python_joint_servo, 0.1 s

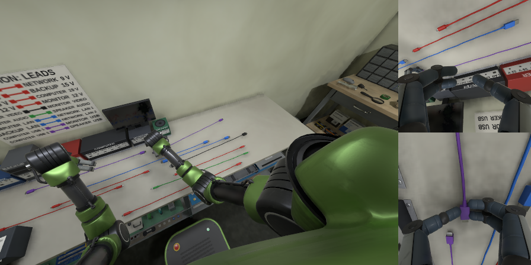R joints -26 25 81 -11 -64 -161, 638 35 850, 3 5 -100, -99 -15 -4, 11, tips 0 -14 128, 12 14 130, -12 14 130. L joints 11 18 124 -21 -103 -135, 560 331 1030, 26 -14 -96, 46 89 0, 25, tips 0 22 130, 12 -20 131, -12 -20 131. Torso joints 600. Base. Head -24 50. Camera 104 -30 1601, 58 -26 -77, -41 -91 0
right.servo_j([-0.453, 0.431, 1.407, -0.185, -1.117, -2.804])
right.gripper.move(0.011)
right.move_thumb(0.000, -0.014, 0.128)
right.move_index(0.012, 0.014, 0.130)
right.move_middle(-0.012, 0.014, 0.130)
left.servo_j([0.199, 0.319, 2.163, -0.374, -1.795, -2.354])
left.gripper.move(0.025)
left.move_thumb(0.000, 0.022, 0.130)
left.move_index(0.012, -0.020, 0.131)
left.move_middle(-0.012, -0.020, 0.131)
torso.move(0.600)
base.move(0.000, 0.000, 0.000)
head.move(-0.420, 0.874)

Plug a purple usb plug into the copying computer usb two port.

right.servo_j([-0.452, 0.431, 1.405, -0.184, -1.116, -2.804])
right.gripper.move(0.000)
right.move_thumb(0.000, -0.010, 0.127)
right.move_index(0.012, 0.011, 0.129)
right.move_middle(-0.012, 0.010, 0.128)
left.move_index(0.012, -0.021, 0.131)
left.move_middle(-0.012, -0.021, 0.131)
